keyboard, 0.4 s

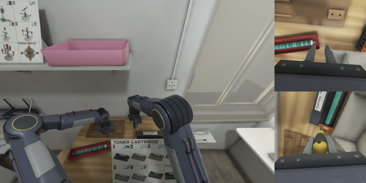R -13 611 433, 1 100 0, 41 -1 -91, 32. L -214 694 403, 0 100 0, 100 0 1, 26. Base. Camera 822, 0 59 81, 100 0 0

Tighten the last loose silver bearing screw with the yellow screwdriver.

R> r8 w1 e21 x32
